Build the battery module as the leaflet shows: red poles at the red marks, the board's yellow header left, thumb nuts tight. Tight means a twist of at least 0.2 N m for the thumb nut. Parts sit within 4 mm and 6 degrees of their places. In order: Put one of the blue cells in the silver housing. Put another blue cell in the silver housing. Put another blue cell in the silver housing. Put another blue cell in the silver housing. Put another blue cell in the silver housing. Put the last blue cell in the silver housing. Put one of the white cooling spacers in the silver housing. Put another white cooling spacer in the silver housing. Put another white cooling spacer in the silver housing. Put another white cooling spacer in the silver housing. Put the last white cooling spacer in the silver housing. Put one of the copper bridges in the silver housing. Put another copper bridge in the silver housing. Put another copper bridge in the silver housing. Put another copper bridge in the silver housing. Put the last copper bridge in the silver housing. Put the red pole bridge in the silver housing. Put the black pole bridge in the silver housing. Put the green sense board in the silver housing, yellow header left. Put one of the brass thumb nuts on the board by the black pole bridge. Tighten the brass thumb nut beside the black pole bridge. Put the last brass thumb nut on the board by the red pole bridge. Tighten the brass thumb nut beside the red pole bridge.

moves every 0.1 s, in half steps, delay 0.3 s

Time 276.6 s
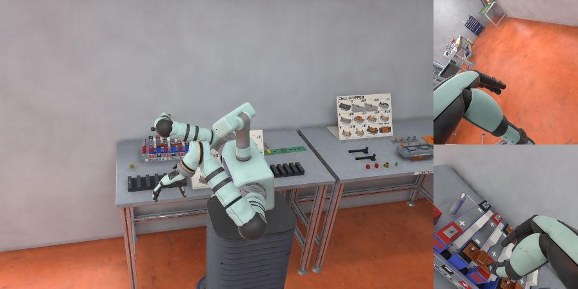C532 R436785731499600502480498598018t512518604i513561606m505536562e451717640 L471712503500600500597500523081t513510603i518411604m503410605e541711470

R583462550499510498500
R586470550499510498500
R586478550500512500500
R589496551500512500500
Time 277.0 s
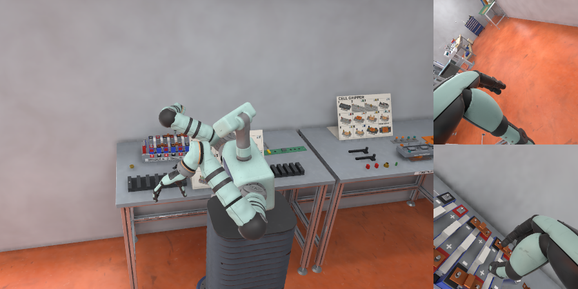C532 R453776741499600501487499599018t512518604i513561606m505536562e453709649 L471712503500600500597500523081t513510603i518411604m503410605e541711470

R589514551500512500500
R582532549502512499500e508510572
R577546545500512497500
R571558542499512498500
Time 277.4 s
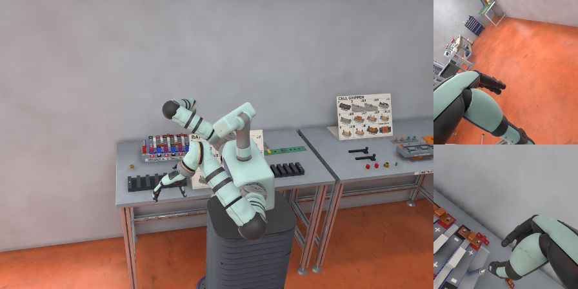C532 R473775752499600501496499600018t512518604i513561606m505536562e456706664 L471712503500600500597500523081t513510603i518411604m503410605e541711470

R566564539500512500500
R565566537501510502500
R566568536500510500500
R563568536500510500500
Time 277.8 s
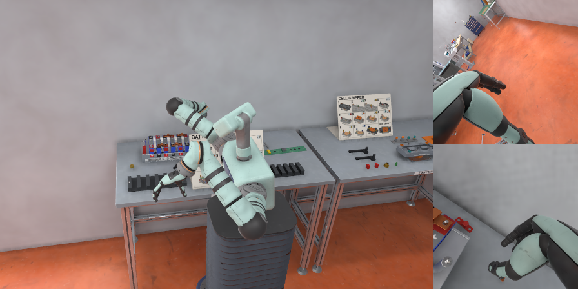C532 R489788761500600500505500600018t512518604i513561606m505536562e458712681 L471712503500600500597500523081t513510603i518411604m503410605e541711470

R559564534501508502500
R553556529502506499500
R545546525502506499500
R537536519
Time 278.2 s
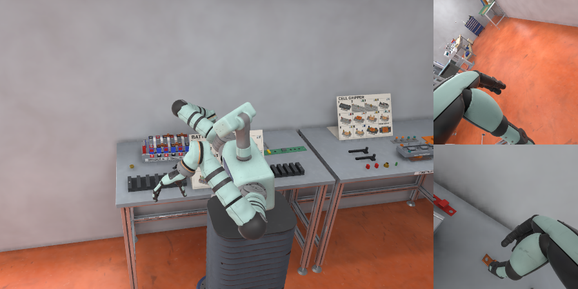C532 R503804769499600500512500599018t512518604i513561606m505536562e464723698 L471712503500600500597500523081t513510603i518411604m503410605e541711470

R527528514501502502500
R516514507
hold
hold
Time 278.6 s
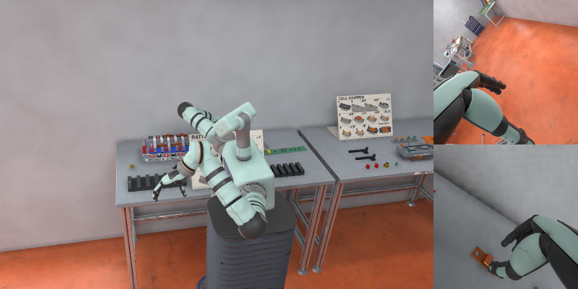C532 R511813774500600500515500599018t512518604i513561606m505536562e470729706 L471712503500600500597500523081t513510603i518411604m503410605e541711470

hold
hold
R502508499
R500520497
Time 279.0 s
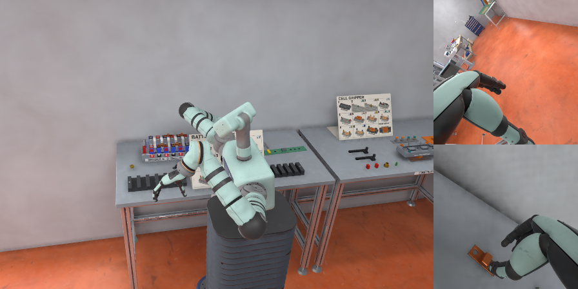C532 R511814774500600500515500599018t512518604i513561606m505536562e470730706 L471712503500600499597500523081t513510603i518411604m503410605e541711470

R500524500
R500524500
R502522499
R502518499
